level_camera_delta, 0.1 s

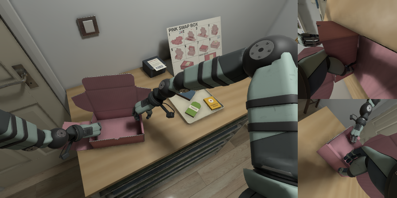R -27 550 371, -1 100 8, -99 0 -13, 28, tips 13 19 105, 18 60 105, 4 59 106, -10 60 102. L -253 615 350, -19 74 65, -98 -11 -16, 0, tips 7 -28 105, 18 -37 104, 4 -39 104, -10 -39 101. Base. Head -14 49. Camera 635, 0 75 66, 100 0 0

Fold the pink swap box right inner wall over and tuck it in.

R506488500491499499499t500500500i500500500m500500500r500500500 L498512498499500500500t507479492i499505498m500502499r500501500 E500500
